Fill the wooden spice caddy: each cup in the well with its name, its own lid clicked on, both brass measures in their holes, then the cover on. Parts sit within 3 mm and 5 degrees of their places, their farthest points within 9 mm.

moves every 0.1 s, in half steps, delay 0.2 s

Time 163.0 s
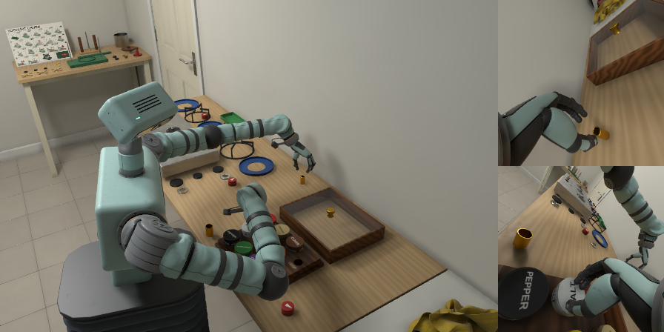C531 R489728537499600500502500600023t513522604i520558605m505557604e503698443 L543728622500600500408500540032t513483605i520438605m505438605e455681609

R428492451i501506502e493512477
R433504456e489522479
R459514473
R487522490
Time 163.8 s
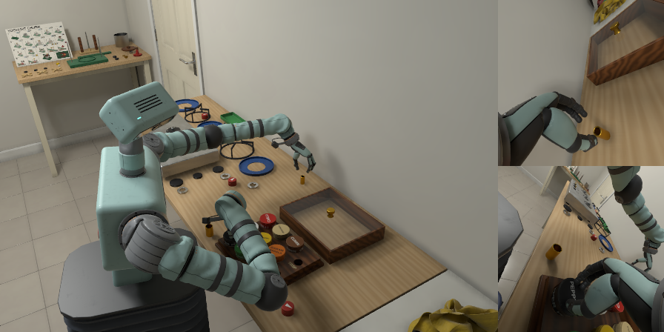C531 R474728527500600501502499600026t513520604i520558605m505558605e500702437 L543727622500600500408500540032t513483605i520438605m505438605e454681609

R501504497t500503500i500499500m500499500
R501484497t501508499i500496499m500497499
R499482498t501514497i499493498m500493498
R497488497t500498501i500501501m500502501
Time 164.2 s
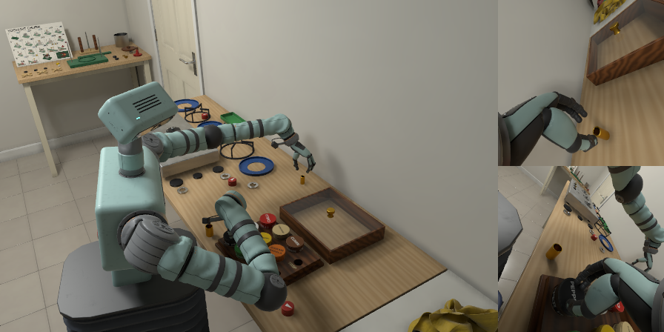C531 R474728527500600500502500600026t513520604i520558605m505558605e501702437 L543728622500600500408500540032t513483605i520438605m505438605e455681609

R497494497i500504501
Rm500505501
R501496497 L497498497
R512486487 L497508497
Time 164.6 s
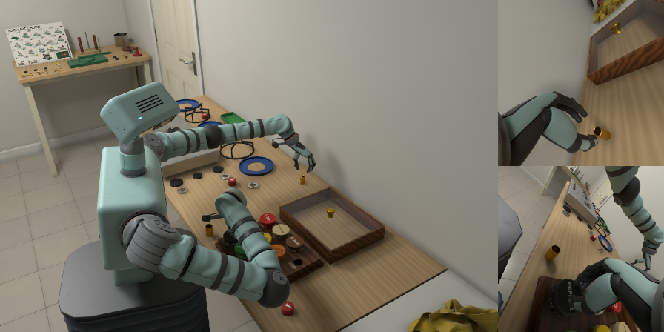C531 R474726527500600500502500600020t513524604i520557605m505557605e502700438 L543728622500600500408500540032t513483605i520438605m505438605e454681610

R528478473 L497520497
R548482454 L496528495
R565488437e496486420 L496532495t500497500i500502500m500502500
R573494429 L498528496t500495500i500505500m500505500
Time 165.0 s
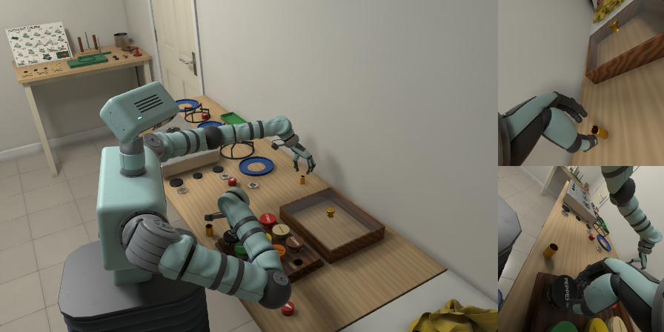C531 R477724525500600500502500600026t513520605i520559605m505559605e503698434 L543730622500600500408500540032t513483605i520438605m505438605e454682609

R575498429 L498518496t500495500
R577498428 L497508497t500495500i500505500m500505500
R577498428 Lt500495500i500505500m500505500
R577498430e478484440 Lt500496500i500505500
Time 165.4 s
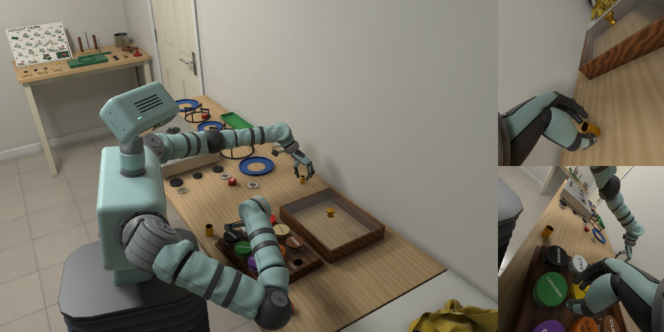C531 R495723508500600500502500600026t513520605i520559605m505559605e500693411 L543737622500600500408500540023t513478605i520442605m505442605e456685607

R577498430e477488449 Lt500495500i500505500m500505500
R577498428 Lt500495500i500505500m500505500
R577498428 L497492499t500497500i500505500m500505500
R575498431 L497476499500508500500t500496498i500502499m500501499
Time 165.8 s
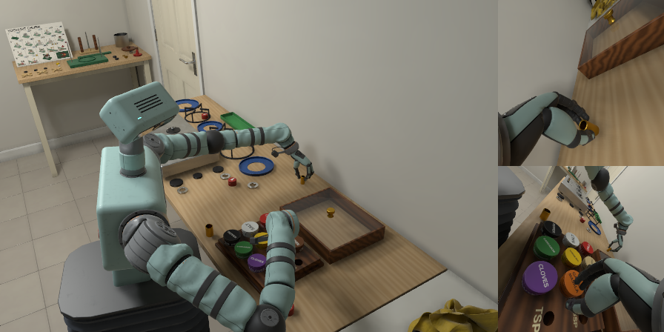C531 R511722494499600501502499600026t513520605i520559605m505559605e496690401 L543737622500600500408500540014t513474605i520447605m505447605e455685607

R575498431 L496454495499518498500t501488496i499504498m500504498
R577498428 L491432482500524500500t502481493i498506497m500506496
R575498429 L488416466502528499500t502481493i498508497m500508496
R575498429 L481432437500530500500i498509497m500509496e484480519
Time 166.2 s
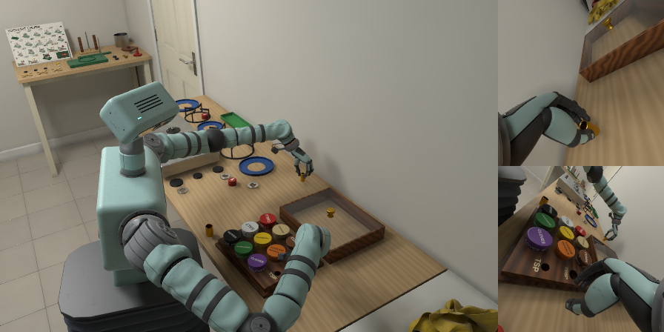C531 R529723479499600501502499600026t513520605i520559605m505559605e492686394 L543733622500600500411501546011t513473604i520449605m505448605e456683607

R575498431 L473458412498530501500
R574496433 L470480400498530501500
R571496437 L471492395498532501500
R558498446 L472498393498532501500
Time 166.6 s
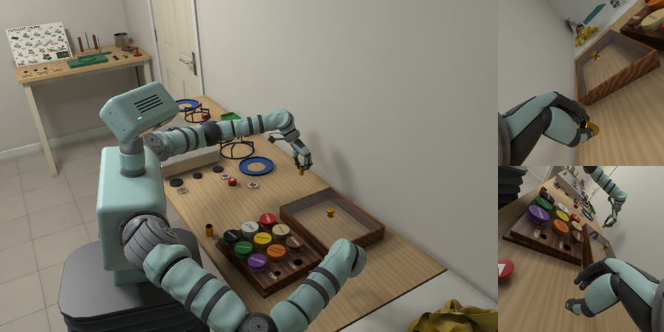C531 R546723462499600501502499600026t513520605i520559605m505559605e492684393 L540719609501600501423500564010t513471604i520449605m506449605e452679612

R541498462 L472498393498530501500
R520498481 L470500394498530501500
L470498394498532501500
L470498394498532501500
